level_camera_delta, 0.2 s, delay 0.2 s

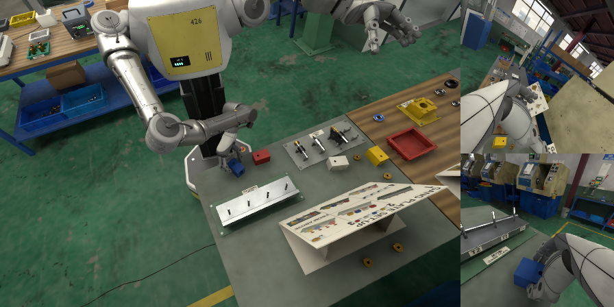R -53 846 492, 29 91 -31, -74 0 -67, 47, tips 14 20 134, 25 84 135, 7 84 135, -11 44 70. L 383 352 538, 35 38 -85, -91 -7 -41, 104, tips 9 10 133, 25 -112 135, 6 -113 135, -11 -113 131. Base. Camera 880, -7 84 54, 100 9 0

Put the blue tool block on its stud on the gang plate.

R502505499500500500503t499498500i500499500m500500500r500500501 L500500500500500500500
